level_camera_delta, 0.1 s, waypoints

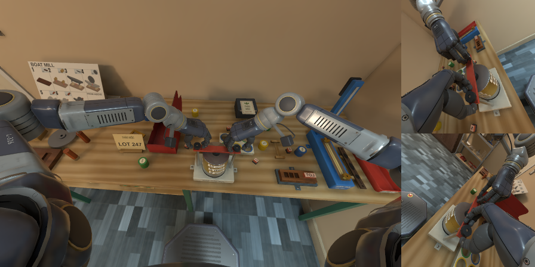R 142 502 310, 0 100 0, -100 0 -2, 34, tips 15 23 124, 24 71 125, 6 71 125, -10 40 65, -22 39 59. L -14 503 324, -1 100 0, -98 -1 -19, 33, tips 15 -23 125, 24 -71 126, 6 -71 126, -10 -41 66, -21 -39 59. Base. Camera 712, 0 80 60, 100 0 0

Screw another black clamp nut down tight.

R500500501500441500501t500500500i500500500m501500500r500500500l500500501 L500499500500442500499t500500500i500500500m500500500r500500500l500500500 B500500500
